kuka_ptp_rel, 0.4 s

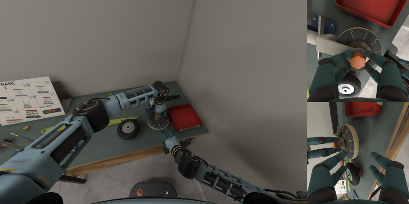R joints -3 43 -56 131 -24 -55 -124, 380 -66 913, 76 31 -57, -53 -21 -82, 57, tips 19 -37 131, 19 37 131, -19 36 131, -19 -37 131. L joints 72 1 -85 59 -109 85 -88, 513 -35 930, 0 0 -100, -84 -54 0, 28, tips 19 22 131, 19 -22 131, -19 -22 131, -19 22 131. Torso joints 784. Base. Head 0 48. Camera 132 -1 1483, 67 0 -74, 0 -100 0

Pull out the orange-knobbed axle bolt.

R: GRIP(57.9)
L: PTP_REL {A1 1.79, A2 0.16, A3 -2.90, A4 0.16, A5 2.90, A6 -1.54, A7 -39.68}
L: GRIP(19.6)
L: SET_thumb({thumb_x 0.0, thumb_y -5.0, thumb_z 0.0})
L: SET_index({index_x 0.0, index_y 4.8, index_z 0.1})
L: SET_middle({middle_x 0.0, middle_y 3.9, middle_z -0.1})
L: SET_ring({ring_x 0.0, ring_y -4.9, ring_z -0.1})
